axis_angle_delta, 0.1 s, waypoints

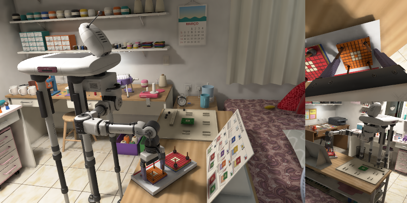R 629 -389 45, 0 -1 -100, -52 -86 1, 102. Base. Camera 923 -1232 723, -30 89 -34, 95 30 -5

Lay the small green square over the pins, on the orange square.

position: 0.0 0.2 3.3; rotation: -0.96 0.24 -0.11 0.1
base: 0.0 0.0 0.0
